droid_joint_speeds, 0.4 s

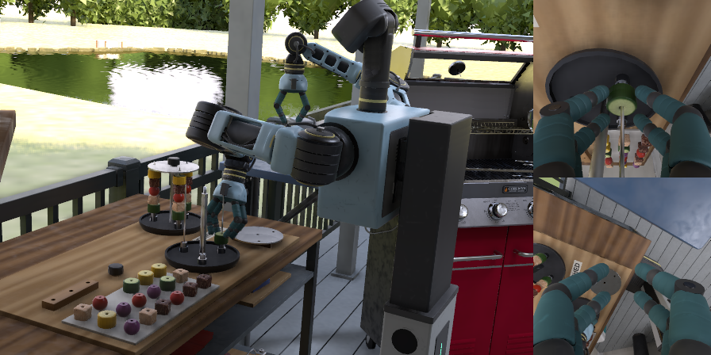R joints 123 68 -97 94 -75 112 0, 443 -373 338, -1 0 -100, -88 -48 0, 27, tips 19 -22 131, 19 22 131, -19 22 131, -19 -22 131. L joints 97 -2 -113 79 -81 89 -98, 429 -1 81, -2 34 -94, -100 -8 0, 27, tips 19 21 131, 19 -22 131, -19 -22 131, -19 22 131. Torso joints 743. Base. Camera -467 1403 639, 47 -85 -24, -87 -50 6

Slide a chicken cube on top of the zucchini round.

[0.00, 0.00, 0.00, 0.00, 0.00, 0.00, 0.00, 0.76, 0.000, 0.000, 0.000, 0.000, 0.000, 0.000, 0.000, 0.000, 0.000, 0.000, 0.000, 0.000, 0.35, 0.10, 0.30, 0.05, 0.24, 0.37, -0.07, 0.76, 0.000, 0.000, 0.000, 0.000, 0.000, 0.000, 0.000, 0.003, 0.000, 0.000, 0.000, 0.000, 0.000, 0.000, 0.000, 0.000]
